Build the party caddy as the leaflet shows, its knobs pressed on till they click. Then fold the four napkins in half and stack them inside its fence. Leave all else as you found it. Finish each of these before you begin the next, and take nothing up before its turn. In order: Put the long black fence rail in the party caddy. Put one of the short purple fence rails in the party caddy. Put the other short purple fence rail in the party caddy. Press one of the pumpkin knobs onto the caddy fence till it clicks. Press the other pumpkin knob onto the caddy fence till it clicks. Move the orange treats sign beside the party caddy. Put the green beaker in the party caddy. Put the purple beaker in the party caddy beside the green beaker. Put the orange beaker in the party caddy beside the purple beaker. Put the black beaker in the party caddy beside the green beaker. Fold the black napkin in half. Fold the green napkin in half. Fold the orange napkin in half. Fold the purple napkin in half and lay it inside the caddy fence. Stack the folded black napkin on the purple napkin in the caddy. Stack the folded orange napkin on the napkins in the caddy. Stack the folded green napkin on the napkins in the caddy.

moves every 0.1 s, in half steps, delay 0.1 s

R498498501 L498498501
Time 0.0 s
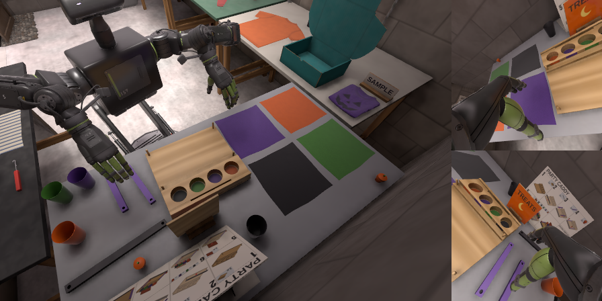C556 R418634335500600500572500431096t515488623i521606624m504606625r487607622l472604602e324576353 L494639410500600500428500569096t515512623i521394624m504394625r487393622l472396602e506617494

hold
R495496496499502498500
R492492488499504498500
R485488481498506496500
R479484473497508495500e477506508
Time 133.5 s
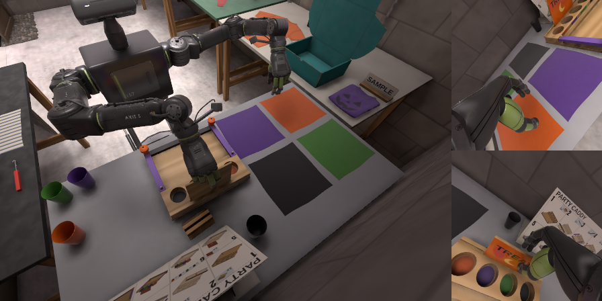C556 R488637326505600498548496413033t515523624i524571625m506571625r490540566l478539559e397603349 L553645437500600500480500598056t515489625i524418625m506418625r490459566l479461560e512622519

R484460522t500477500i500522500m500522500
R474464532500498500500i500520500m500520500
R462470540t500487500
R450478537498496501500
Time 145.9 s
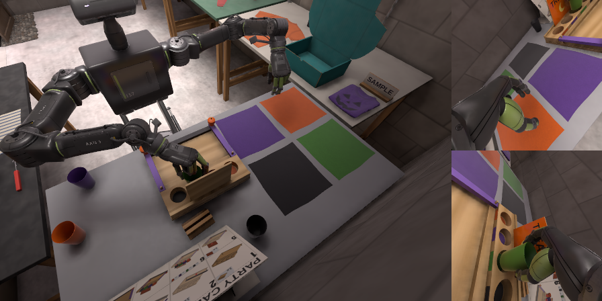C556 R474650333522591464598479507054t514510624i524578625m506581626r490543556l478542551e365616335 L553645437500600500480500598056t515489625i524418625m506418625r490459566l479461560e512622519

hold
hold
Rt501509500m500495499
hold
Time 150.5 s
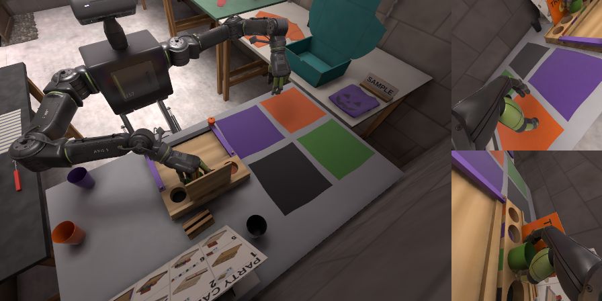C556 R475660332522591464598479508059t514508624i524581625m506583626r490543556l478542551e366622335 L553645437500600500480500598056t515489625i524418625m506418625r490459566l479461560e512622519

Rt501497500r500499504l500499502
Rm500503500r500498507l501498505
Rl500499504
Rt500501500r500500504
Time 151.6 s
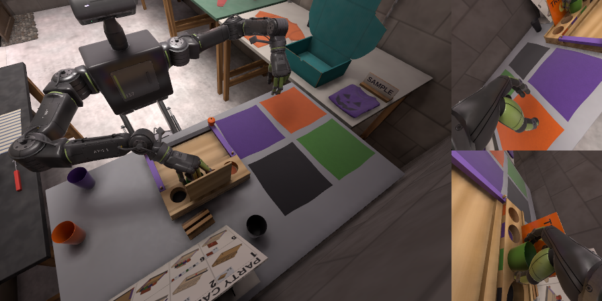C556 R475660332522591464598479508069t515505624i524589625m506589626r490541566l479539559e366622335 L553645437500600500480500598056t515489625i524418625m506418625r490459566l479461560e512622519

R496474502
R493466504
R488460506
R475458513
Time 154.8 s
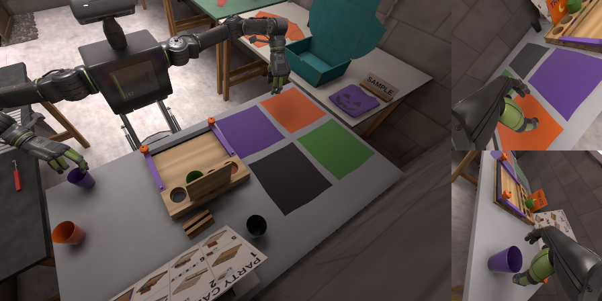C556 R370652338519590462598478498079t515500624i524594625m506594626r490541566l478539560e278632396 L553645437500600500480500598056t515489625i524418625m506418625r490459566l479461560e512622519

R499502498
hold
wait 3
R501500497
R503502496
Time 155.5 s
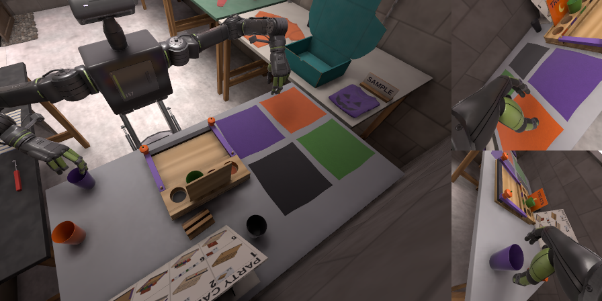C556 R369653338519591462598479498079t515500624i524594625m506594626r490541566l478539560e278632396 L553645437500600500480500598056t515489625i524418625m506418625r490459566l479461560e512622519

hold
hold
R501502497
R503506496
R504512498
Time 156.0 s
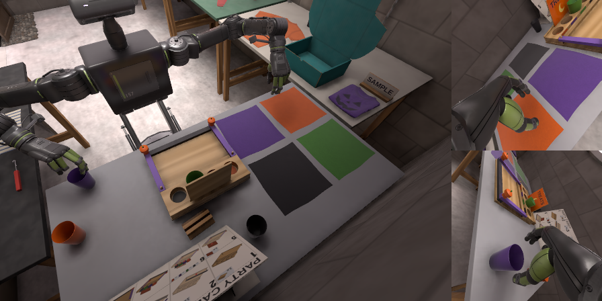C556 R369653337519591462598479498079t515500624i524594625m506594626r490541566l478539560e278632396 L553645437500600500480500598056t515489625i524418625m506418625r490459566l479461560e512622519

R504516498
R504520498
R502522499
R501522497
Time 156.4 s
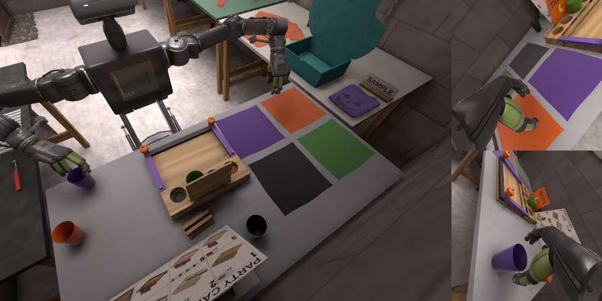C556 R370657337519591462598479498079t515500624i524594625m506594626r490541566l478539560e278631396 L553645437500600500480500598056t515489625i524418625m506418625r490459566l479461560e512622519

R501522497
R501520497e501506502
R499518498
R499514498
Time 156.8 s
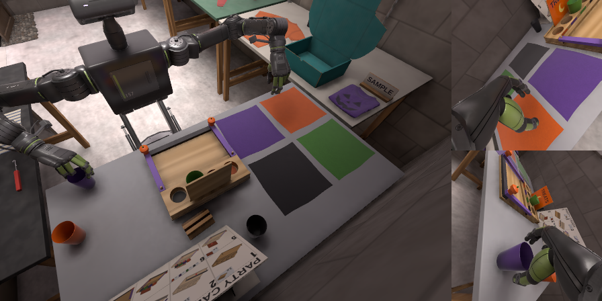C556 R370661337519591462598479498079t515500624i524594625m506594626r490541566l478539560e278632397 L553645437500600500480500598056t515489625i524418625m506418625r490459566l479461560e512622519

R502510499
R502504499
hold
Rt500505500i500495500m500495500
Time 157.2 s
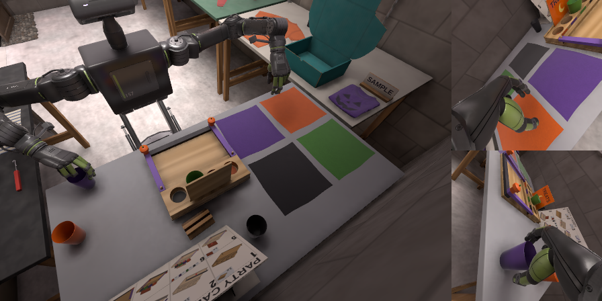C556 R370664337519591462598479498079t515500624i524594625m506594626r490541566l478539560e278632397 L553645437500600500480500598056t515489625i524418625m506418625r490459566l479461560e512622519

hold
Rt500505500i500495500
Rt500505500i500495500m500495500
Rt500505500i500495500m500495500
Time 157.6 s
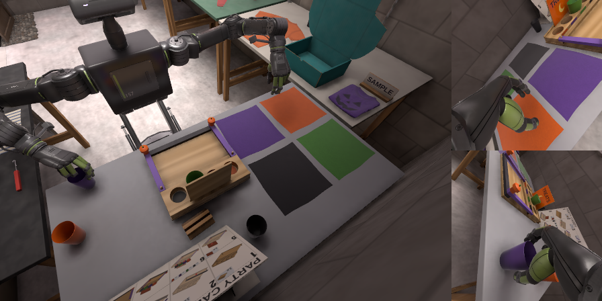C556 R370663337519591462598479498069t515505624i524588625m506589626r490541566l478539560e278632397 L553645437500600500480500598056t515489625i524418625m506418625r490459566l479461560e512622519

Rt500505500i500495500m500495500
Rt500505500i500495500m500495500
Rt500504500i500495500m500495500
Rt500499500i500495500m500499500
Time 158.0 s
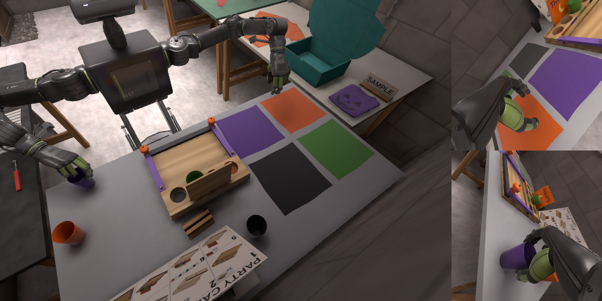C556 R370663337519591462598479498057t515510624i524582625m506583626r490541566l478539560e278632397 L553645437500600500480500598056t515489625i524418625m506418625r490459566l479461560e512622519

Rt500499500i500495500
Rt500504500i500499500m500498499r500500499
Rt500511500i499498500m500495499r500500497l500500498
Rl501500497
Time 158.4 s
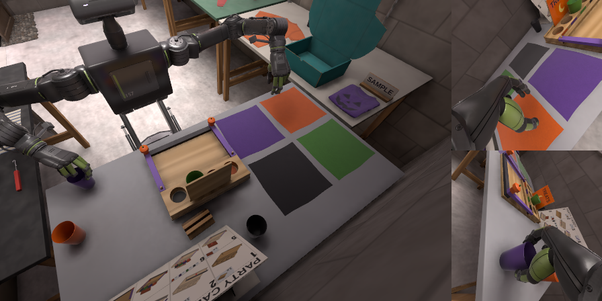C556 R370663337519591462598479498056t515509624i524580625m506582625r490541566l478539559e278632397 L553645437500600500480500598056t515489625i524418625m506418625r490459566l479461560e512622519

Ri499496499m500495499r500500497
Rt501509499r500500497l501501497
Rr500500497
Ri500496500r500500497l500500498
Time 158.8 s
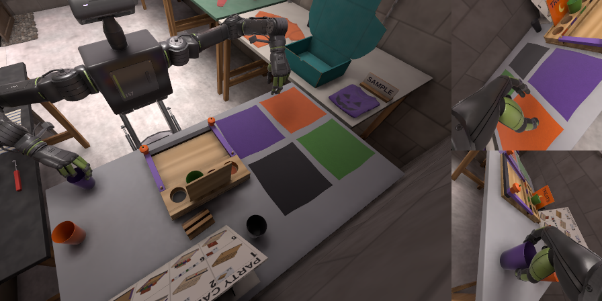C556 R370663337519591462598479498054t515511625i523580625m506582625r490541562l479540556e278632397 L553645437500600500480500598056t515489625i524418625m506418625r490459566l479461560e512622519

Rr500500497l500500498
hold
Rr500501497l500501498
R501494497
R501488497
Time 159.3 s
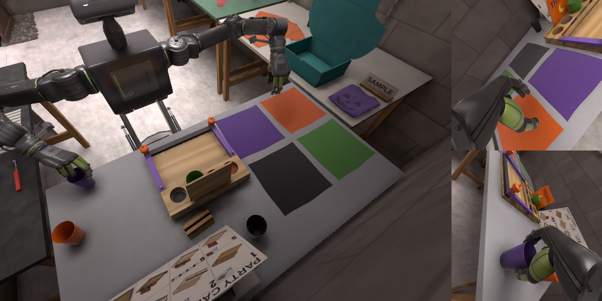C556 R370663337519591462598479498054t515511624i524580625m506582625r490541558l478541553e278632397 L553645437500600500480500598056t515489625i524418625m506418625r490459566l479461560e512622519

R501476497t500509500r500501498l500501498
R501466497
R501456497
R503448496
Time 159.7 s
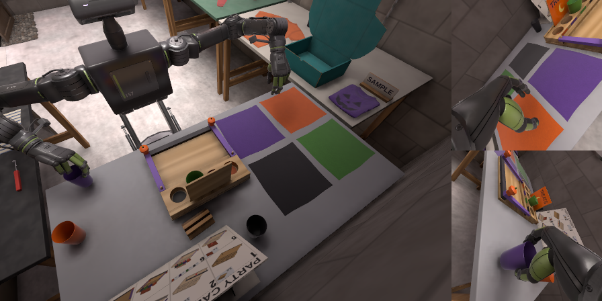C556 R370658337519591462598479498054t515511625i524580625m506582625r490542556l478542551e278632396 L553645437500600500480500598056t515489625i524418625m506418625r490459566l479461560e512622519

R507444496
R517446498
R533450499
R548456497
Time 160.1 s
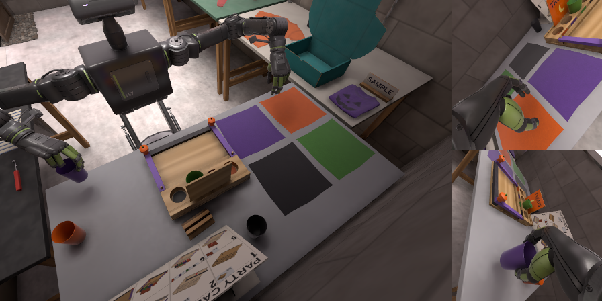C556 R373646338519591462598479498054t515511625i524580625m506582625r490542556l478542550e279631391 L552645437500600500480500598056t515489625i524418625m506418625r490459566l479461560e512622519

R564466498
R575476502500498500500
R583486504
R586490505499498498500
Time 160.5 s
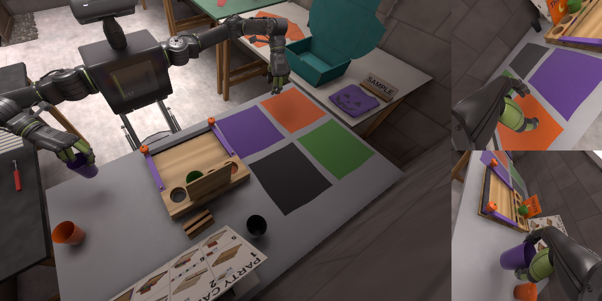C556 R387639338519591463598479499054t515511625i524580625m506582625r490542556l478542550e285626376 L553645437500600500480500598056t515489625i524418625m506418625r490459566l479461560e512622519

R586494505499498498500
R586496505
R587498507500498500500e570476427
R587498507500496500500e579472434
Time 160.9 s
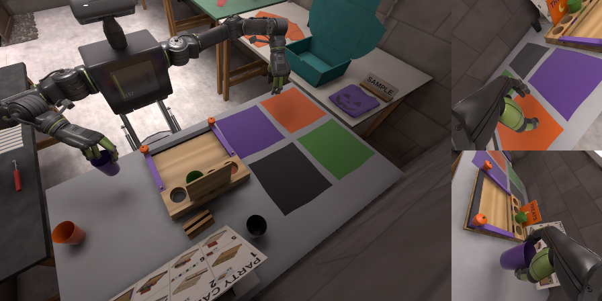C556 R406638339519591463598479500054t515511625i524580625m506582625r490542556l478542550e299621358 L553645437500600500480500598056t515489625i524418625m506418625r490459566l479461560e512622519

R587496507499496498500
R590498508
R590500508499498498500
R587498507500496500500t499509499r499501500
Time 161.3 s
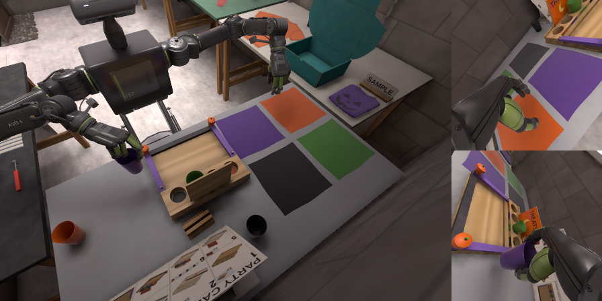C556 R425638341520591463598479502054t515511625i524580625m506582625r490542556l478542550e317616344 L553645437500600500480500598056t515489625i524418625m506418625r490459566l479461560e512622519

R584496506e587482468
R584498506499498498500e586482475
R585498508499498498500e587484482
R585498508499498498500
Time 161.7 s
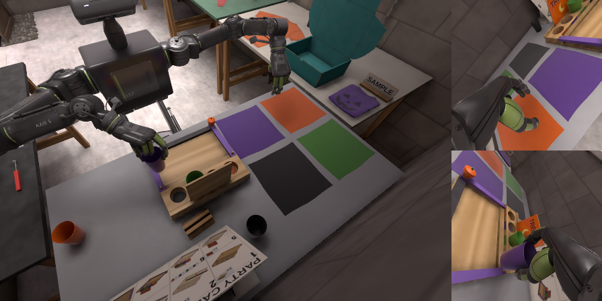C556 R445638343521591463598479504054t514511624i524580625m506582625r489543556l478542550e337612337 L553645437500600500480500598056t515489625i524418625m506418625r490459566l479461560e512622519

R585496508499496498500
R587496507
R584498506
R582500507499498498500
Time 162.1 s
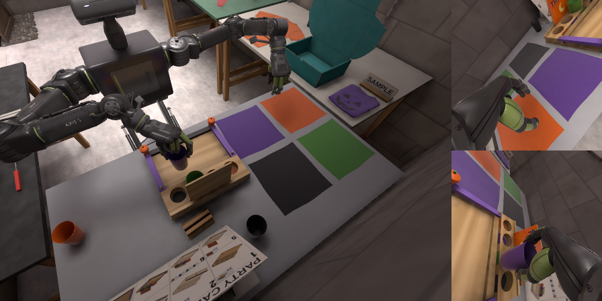C556 R464637345521591464598479506054t514511624i524580625m506582625r489543556l478542550e356610335 L553645437500600500480500598056t515489625i524418625m506418625r490459566l479461560e512622519

R579500504e575494510
R572504501499498498500
R561510495
R547520491500498500500
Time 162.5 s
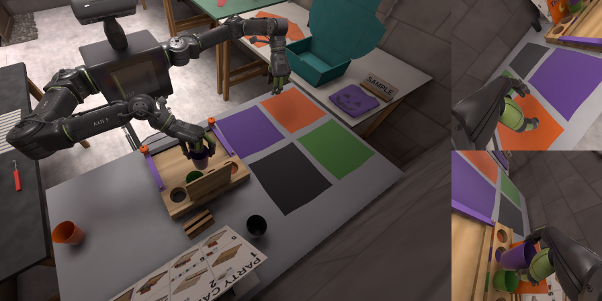C556 R481638345522591464598479507054t514511624i524580625m506582625r489543556l478542550e373610337 L553645437500600500480500598056t515489625i524418625m506418625r490459566l479461560e512622519

R536524486
R527528486
R518530486t501509499m500496500
R512530489
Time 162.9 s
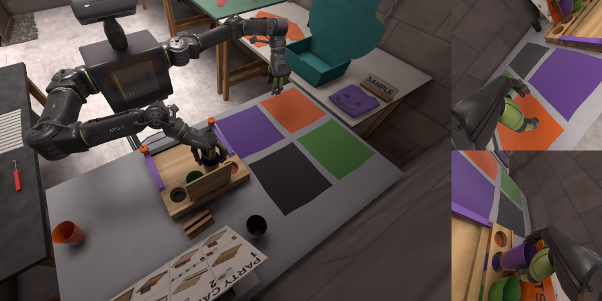C556 R489644343522591464598479508054t514511624i524580625m506582625r489543556l478542550e381613339 L553645437500600500480500598056t515489625i524418625m506418625r490459566l479461560e512622519

R506526490
R502520495
R499514498
R500506500
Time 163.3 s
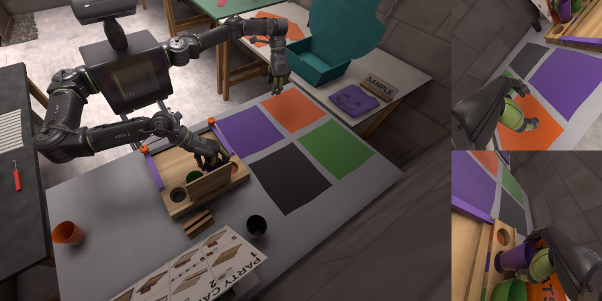C556 R491650341522591464598479508054t515511624i524580625m506582626r489543556l478542550e382617339 L553645437500600500480500598056t515489625i524418625m506418625r490459566l479461560e512622519

R498500501
hold
hold
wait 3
R495496503
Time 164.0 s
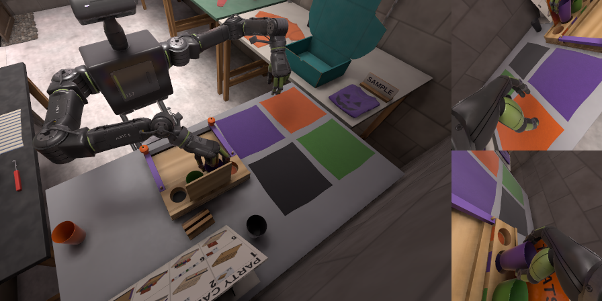C556 R491651341522591464598479508054t515511624i524580625m506582626r489543556l478542550e382618339 L553645437500600500480500598056t515489625i524418625m506418625r490459566l479461560e512622519

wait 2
R497496499
hold
R498498501
R498502501500502500500
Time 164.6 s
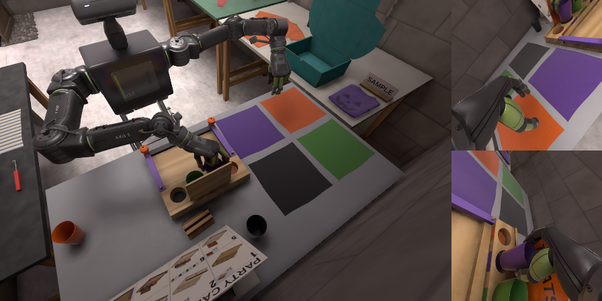C556 R490650341522591464598479508054t515511624i524580625m506582626r489543556l478542550e382617339 L553645437500600500480500598056t515489625i524418625m506418625r490459566l479461560e512622519

R498504501500506500500
R498506501500506500500
R496506502500506500500e505498502
R496508502499506498500e505500502
